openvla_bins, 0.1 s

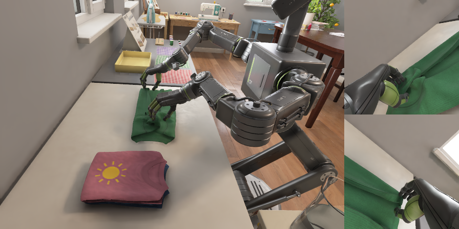R -118 -142 1106, -30 82 49, -95 -24 -18, 32, tips 15 23 124, 21 70 125, 4 70 125, -13 70 121, -27 73 109. L -49 7 844, -35 81 48, 94 28 21, 31, tips 15 -23 125, 21 -70 125, 4 -70 125, -12 -70 122, -28 -72 109. Base. Camera 495, 7 -85 -52

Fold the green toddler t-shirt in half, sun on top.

130 127 127 129 130 124 85 128 128 128 128 128 128 128 128 128 128 128 128 128 128 128 130 127 127 128 130 125 82 128 128 128 128 128 128 128 128 128 128 128 128 128 128 128 128 128 128
